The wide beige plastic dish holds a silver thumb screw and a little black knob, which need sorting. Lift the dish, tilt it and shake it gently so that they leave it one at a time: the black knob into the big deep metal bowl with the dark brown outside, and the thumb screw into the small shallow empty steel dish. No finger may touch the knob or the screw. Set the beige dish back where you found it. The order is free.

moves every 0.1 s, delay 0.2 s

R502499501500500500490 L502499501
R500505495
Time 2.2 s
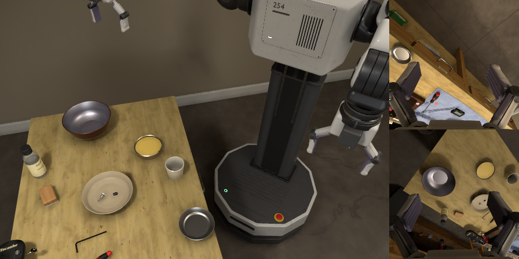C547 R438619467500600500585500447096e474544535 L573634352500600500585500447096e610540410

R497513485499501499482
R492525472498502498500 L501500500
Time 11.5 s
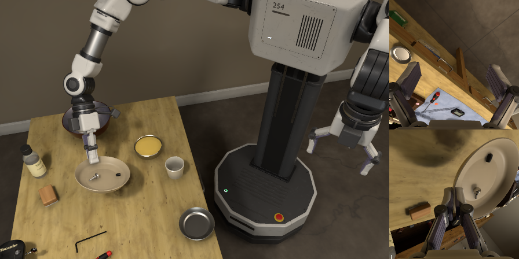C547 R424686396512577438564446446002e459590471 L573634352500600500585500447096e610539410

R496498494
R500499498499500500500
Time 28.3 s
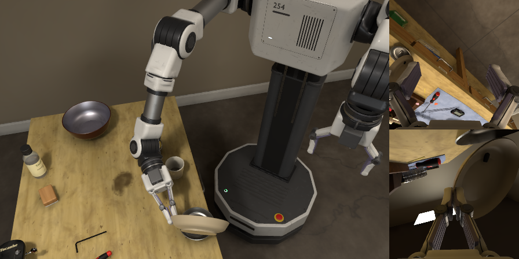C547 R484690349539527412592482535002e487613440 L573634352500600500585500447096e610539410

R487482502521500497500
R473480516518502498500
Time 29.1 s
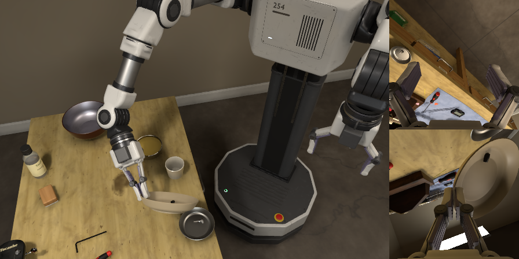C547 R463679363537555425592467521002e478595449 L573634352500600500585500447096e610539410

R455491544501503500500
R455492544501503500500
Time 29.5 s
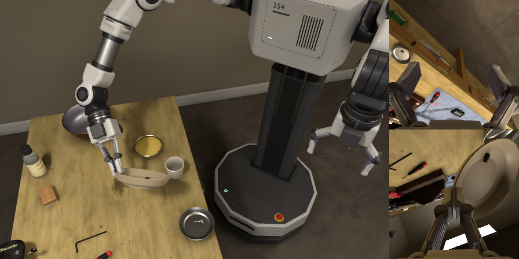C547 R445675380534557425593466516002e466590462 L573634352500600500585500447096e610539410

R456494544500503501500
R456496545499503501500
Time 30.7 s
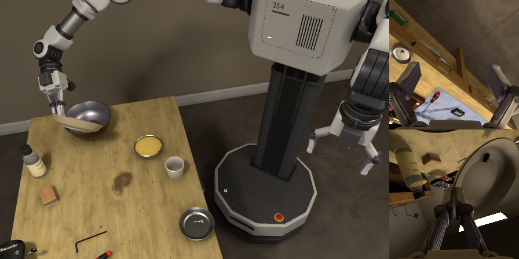C547 R391674432523552417595469507002e443603501 L573634352500600500585500447096e610540410

R480503524496502502500
R492503516491502504500
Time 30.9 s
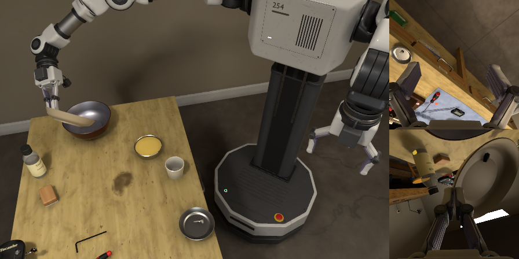C547 R384675439521550416595470506002e441609504 L573634352500600500585500447096e610540410

R501503512486501506500
R507505511482500508500
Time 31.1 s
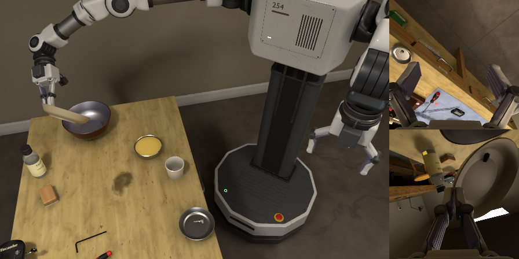C547 R380676443519548414596472506002e441616505 L573634352500600500585500447096e610540410

R507507512481500508500
R507508513480500508500
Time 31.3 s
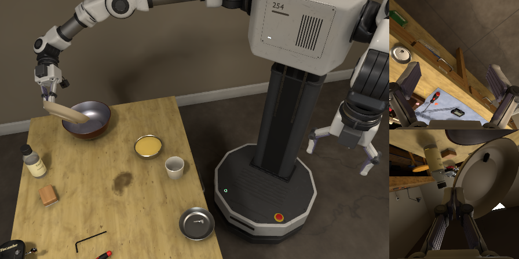C547 R380677445517539410597477508002e440618508 L573634352500600500585500447096e610540410

R506507512481500507500
R503503512483500507500
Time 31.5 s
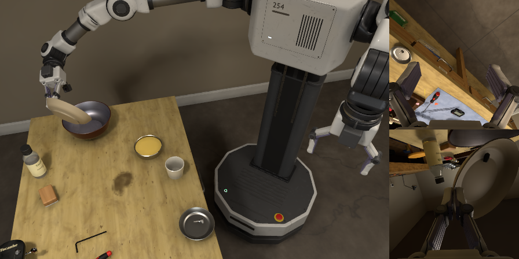C547 R381679447515528405598484510002e440621509 L573634352500600500585500447096e610540410

R502500510486500506500
R507498505491500504500
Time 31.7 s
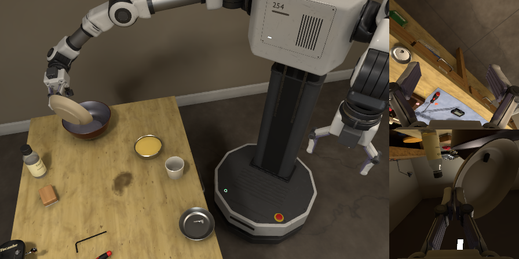C547 R382681449514517402599490512002e440626510 L573634352500600500585500447096e610540410

R514497499
R507496499
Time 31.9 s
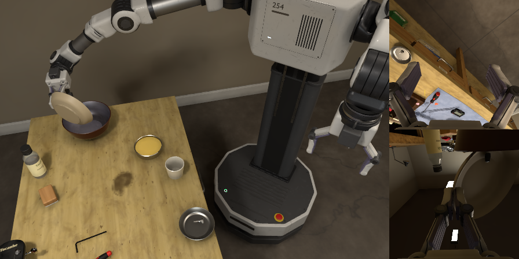C547 R381681451513509401599495513002e441633511 L573634352500600500585500447096e610540410

R496497503
R496499503
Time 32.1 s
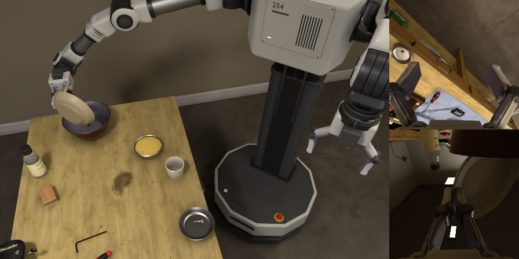C547 R384681451513507401599496512002e441631511 L573634352500600500585500447096e610540410

R504499500
hold
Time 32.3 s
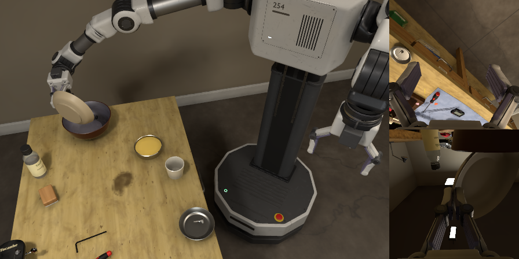C547 R382680452514508401599496513002e441633511 L573634352500600500585500447096e610540410

R506496500
hold
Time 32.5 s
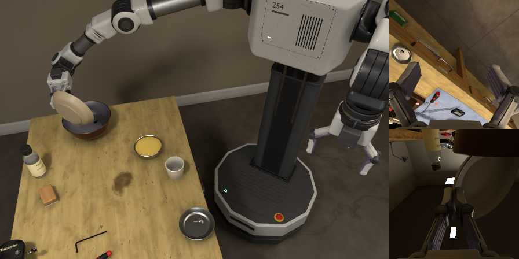C547 R382681451513507401599496513002e441633511 L572634352500600500585500447096e610540410

hold
hold
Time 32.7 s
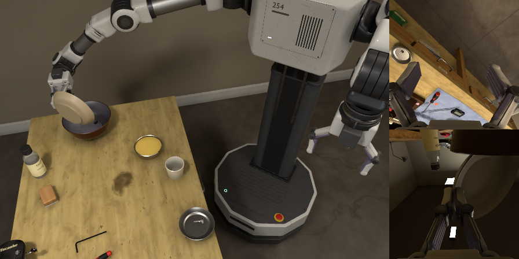C547 R383680451513507401599496513002e441632511 L573634352500600500585500447096e610540410

hold
R503498500
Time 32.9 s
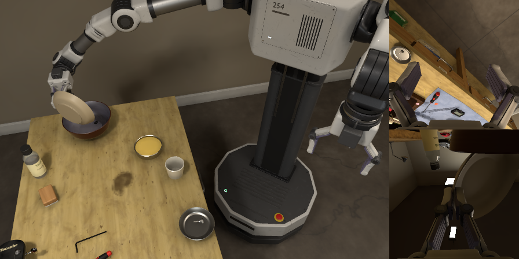C547 R383680451513507401599496513002e441631511 L573634352500600500585500447096e610540410

R505497499
hold
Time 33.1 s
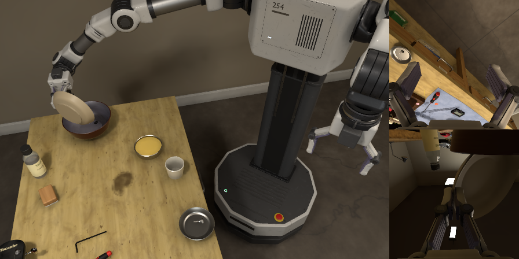C547 R383681451513507401599496513002e441632511 L573634352500600500585500447096e610540410

hold
hold
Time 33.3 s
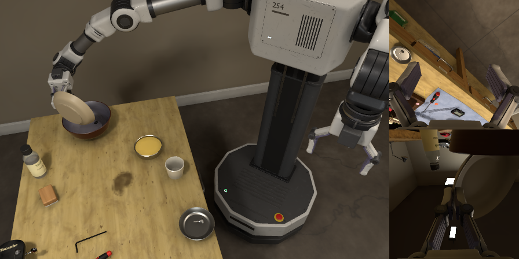C547 R383681451513507401599496513002e441631511 L573634352500600500585500447096e610540410

hold
R501492497505500497500
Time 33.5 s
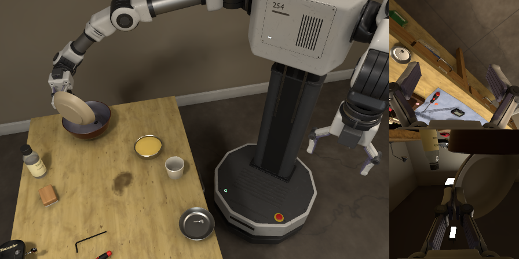C547 R383680451513507401599496513002e441630511 L573634352500600500585500447096e610540410

R500487493512500494500
R499480488520500491500
R501478484526500489500
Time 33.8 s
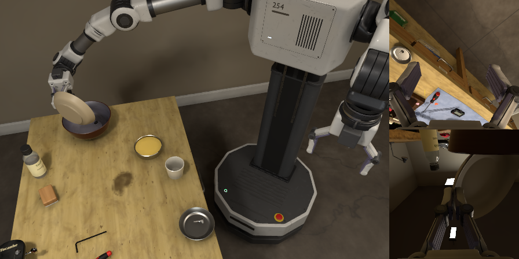C547 R383680450513509401599494513002e441629511 L573634352500600500585500447096e610540410

R506479479529502487500
R514485474530505487500
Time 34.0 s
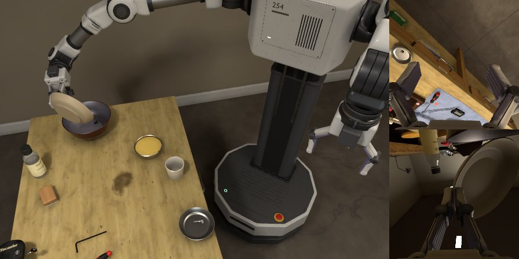C547 R383677448514520403598487512002e440621511 L573634352500600500585500447096e610540410

R523492469528508487500
R529497466527510486500
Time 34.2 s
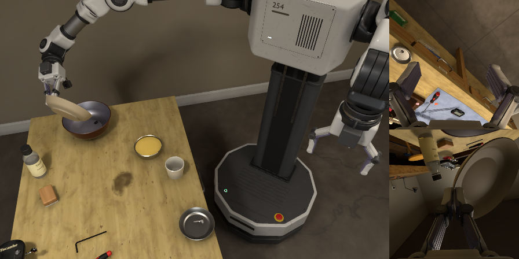C547 R383673444516538409597477507002e440611510 L573634352500600500585500447096e610540410

R533503464526511485500
R534507463525511485500
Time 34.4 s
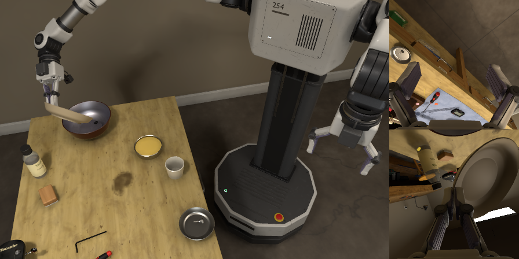C547 R386672438515553417595468497002e441601508 L573634352500600500585500447096e610540410

R535512462524511484500
R536517461523512483500
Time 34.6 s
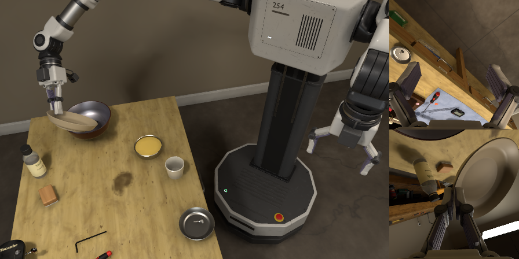C547 R392673431515566426590461483002e444594503 L573634352500600500585500447096e610540410

R537523459521513483500
R538527457519513483500
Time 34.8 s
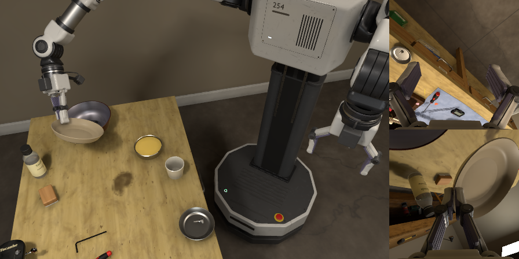C547 R399675423517576437584456470002e447592494 L573634352500600500585500447096e610540410

R538531457515513485500
R537534460512512486500
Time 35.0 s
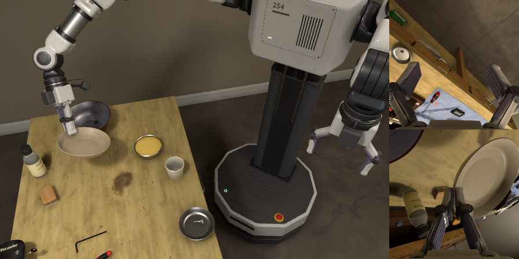C547 R405679415521582447576452456002e451594483 L573634352500600500585500447096e610540410

R532535466508510489500
R525532474505508493500
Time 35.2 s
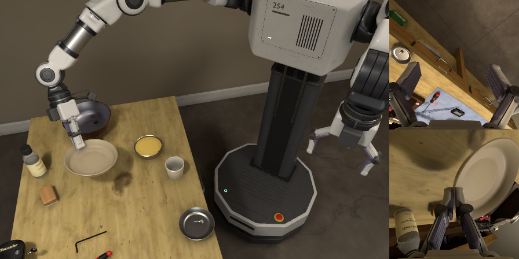C547 R412686406526586455566451444002e454601473 L573634352500600500585500447096e610539410

R516528485501506496500
R509524494
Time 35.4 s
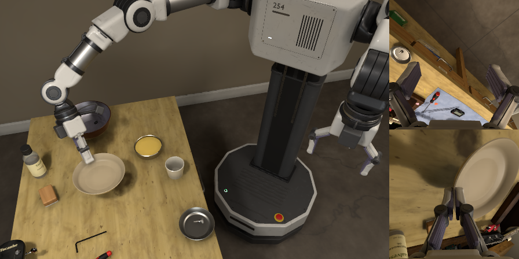C547 R419693399529587460558450435002e458610466 L573634352500600500585500447096e610539411

R503517500
R501510502
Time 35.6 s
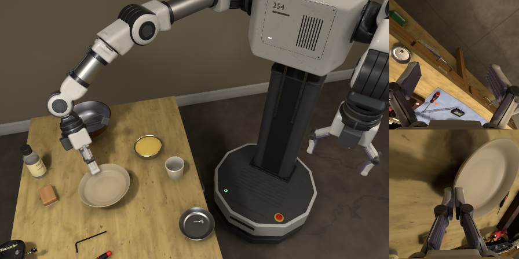C547 R422699395530587461554450432002e460617463 L573634352500600500585500447096e610539411

R501504502500500500500
R501502502
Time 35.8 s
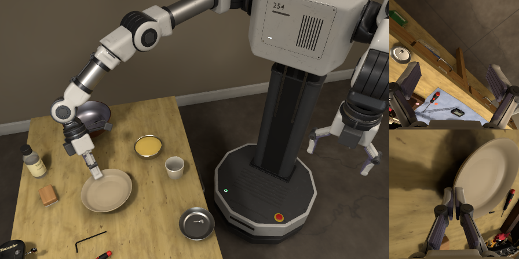C547 R423704394531586460553449432002e461621462 L573634352500600500585500447096e610539411

hold
hold
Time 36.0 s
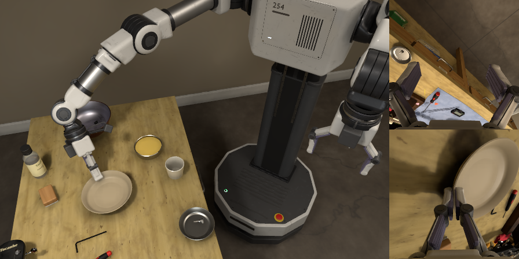C547 R423705394531586460553449432002e461623462 L573634352500600500585500447096e610539411

R503498502
hold
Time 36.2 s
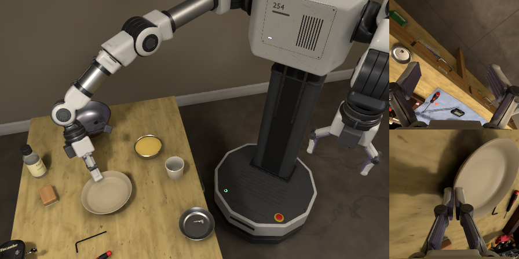C547 R422706394531586460553450432002e461625462 L573634352500600500585500447096e610539410

hold
hold
hold
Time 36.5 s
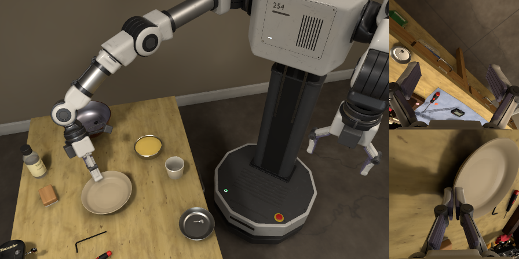C547 R423706394531586460553450432002e461624462 L573634352500600500585500447096e610539410

R503498503
hold
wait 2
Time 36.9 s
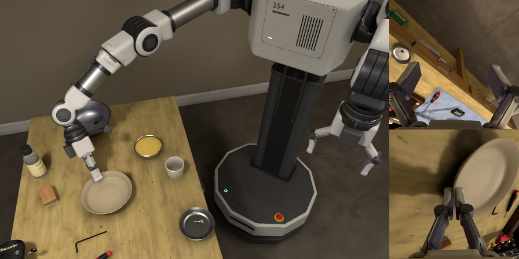C547 R423706394531586460553450432002e461624462 L573634352500600500585500447096e610539410

R502499502500500501522
R501498502500501501500
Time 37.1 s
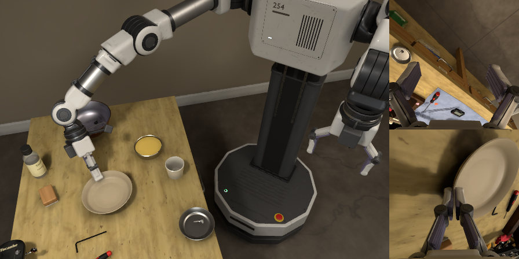C547 R423706395531586460553450432002e461624462 L573634352500600500585500447096e610539410

R499492505
R497483508500500500507
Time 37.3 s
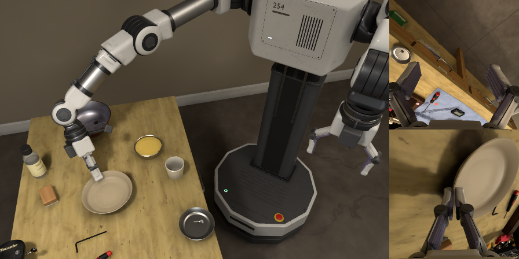C547 R423706395530586460553450432008e461623462 L573634352500600500585500447096e610539410

R494470513
R492460516500500500513
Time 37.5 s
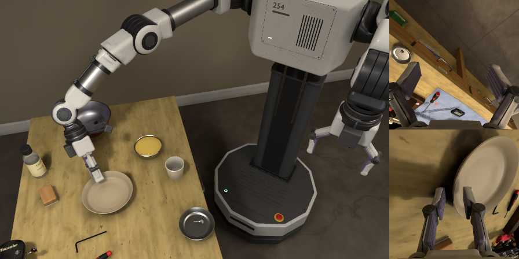C547 R422705395530587460553450431028e461622463 L573634352500600500585500447096e610539410

R492452516
R494450513501500500511
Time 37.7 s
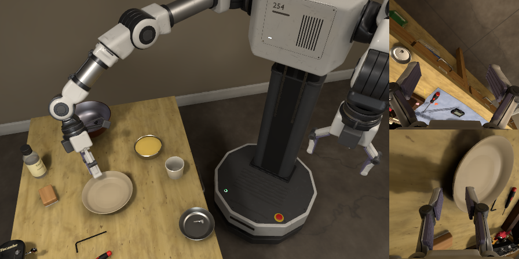C547 R421700397530587460553450432035e459617464 L573634352500600500585500447096e610539410

R497457508
R499467505
